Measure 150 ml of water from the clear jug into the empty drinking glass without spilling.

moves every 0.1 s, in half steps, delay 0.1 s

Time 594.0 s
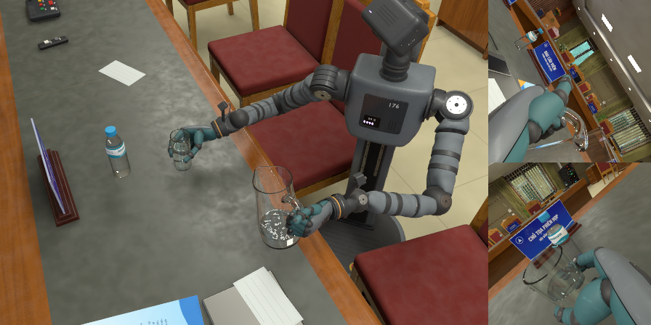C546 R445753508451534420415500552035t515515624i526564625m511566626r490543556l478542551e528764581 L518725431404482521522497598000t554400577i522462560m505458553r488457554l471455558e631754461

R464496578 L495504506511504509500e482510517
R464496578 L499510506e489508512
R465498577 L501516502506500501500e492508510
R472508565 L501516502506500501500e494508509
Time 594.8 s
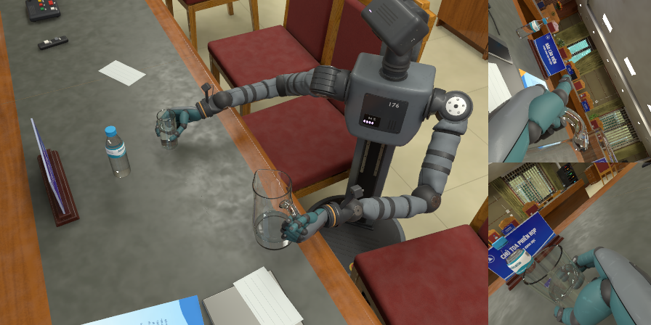C546 R432758534451534420414500552035t515515624i526564625m511566626r490543556l478542551e533754596 L517731431406474522525494597000t554400577i522462560m505458553r488457554l471455558e627760468

R503514501 L501504502e497498499
Le497498499
Ll499500499
hold
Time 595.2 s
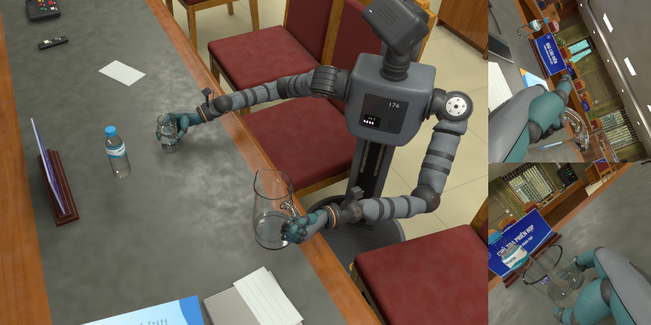C546 R432761534451534420414500552035t515515624i526564625m511566626r490543556l478542551e534756595 L517732431406474522525493597000t554400577i522462559m505458553r488457554l471455558e627761468

hold
R501498502
Rt503534492i495482495m495481492 L501502502498500501500i500499498m500499498l500500499
Rt501512499i498494499m498494498 Lt502500501i500498510m500501512r500501510l500500505
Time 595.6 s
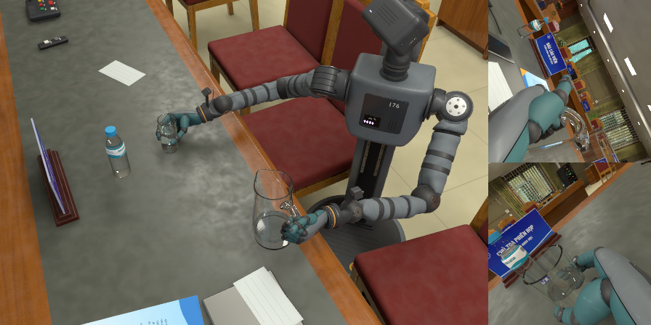C546 R432761534451534420415500552035t515515624i526564625m511566626r490543556l478542551e534756595 L517732431406474523525494597000t554400577i522462559m505458553r488457554l471455558e627761468

Rt500499500i501500500m501500500 L501500502502500499500t507502502i500485533m500492538r500492535l500491524
Rt500499500i501501500m501501500 Lt508503502i501460544m500463555r499469548l498481529
Rt500499500m501502500 Lt507503501i502459533m501460543r498466538l497476524
Rt500499500i500502500m500502500 Lm500465520
